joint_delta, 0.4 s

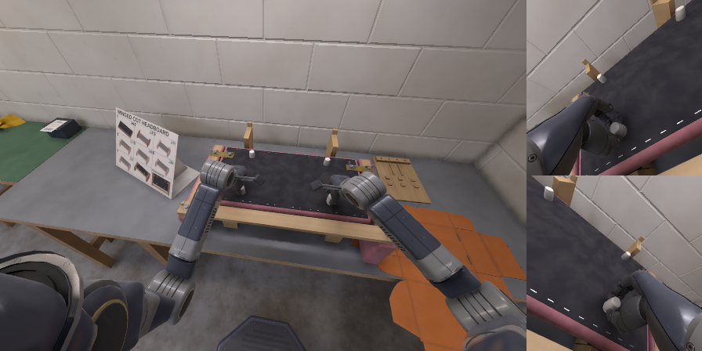R joints 47 49 -81 99 23 -75 45, 532 -158 180, 3 0 -100, 100 -1 3, 13, tips 13 34 123, 23 62 126, 6 62 125, -10 43 56, -22 42 51. L joints 14 22 -25 99 1 -81 13, 531 164 171, 3 0 -100, -100 -1 -3, 10, tips 13 -33 124, 27 -61 126, 4 -57 124, -10 -43 56, -22 -42 51. Torso joints 699. Base. Camera 102 13 740, 66 10 -74, 16 -99 0

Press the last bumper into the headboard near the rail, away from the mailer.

R500489487479497513497488t506530487i497482493m499482492r500500500l500500500 L498498498480501508501490t506468486i494518493m501512494r500500500l500500500 T497 B500500500
